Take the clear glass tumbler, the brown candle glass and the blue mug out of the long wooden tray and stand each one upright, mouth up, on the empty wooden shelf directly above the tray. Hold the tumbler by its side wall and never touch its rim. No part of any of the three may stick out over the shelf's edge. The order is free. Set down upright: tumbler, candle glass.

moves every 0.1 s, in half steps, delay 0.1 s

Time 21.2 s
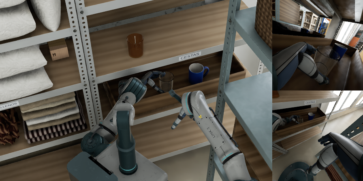C545 R528816521458591501561527574093t515490622i521603619m504605623r487605619l472602598e569793426 L515895653588546495487515402093t515511622i521396619m503396623r487394619l472399599e480822570

L506498500484510477500
L508496500486508479500
L508496500489506482500
L508494498493506488500
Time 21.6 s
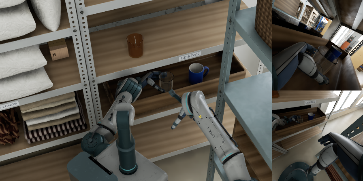C545 R528816521458591501561527574093t515490622i521603619m504605623r487605619l472602598e569793426 L517894652594529484482505402093t515511622i521396619m503396623r487394619l472399599e475826574

hold
L500500500499500498500
hold
hold
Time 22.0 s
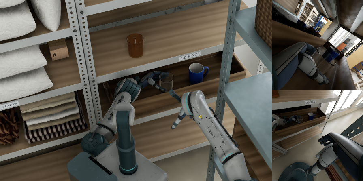C545 R528816521458591501561527574093t515490622i521603619m504605623r487605619l472602598e569793426 L518893652595523481479503402093t515511622i521396619m503396623r487394619l472399599e474828575

Lt500493500i500505502m501506500r500507501l500504502
Lt500487500i500511503m501512500r500513500l500509504
Li500511503m500512500r500513500l500508504
Lt500491500i500510503m500511500r500511500
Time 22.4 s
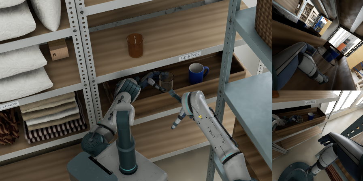C545 R528816521458591501561527574093t515490622i521603619m504605623r487605619l472602598e569793426 L518893652595523481479503402089t515505623i521401620m504401623r487401620l472403601e474828575

Lt500490500i500508502m500512500r500512500l500504502
Lt500490500i500505501m500512500r500512500l500508503
Lt500502500i500498500m500508500r500511500l500510503
Lt501494500i500502500m500500499r501500500l500504501
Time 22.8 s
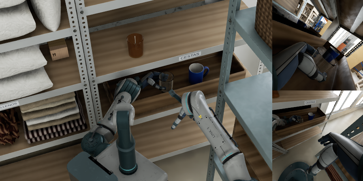C545 R528816521458591501561527574093t515490622i521603619m504605623r487605619l472602598e569793426 L518893652595523481479503402071t515497622i521409622m504413623r487415620l472410604e474828575

Lt501484500i500506501m500500499r500498500
Lt501475498i500511501m500501499r500495500
L502498501t501479499i500509501m500504500r500501500
L514488498502500501500t501478497i500514501m500510499l500503501
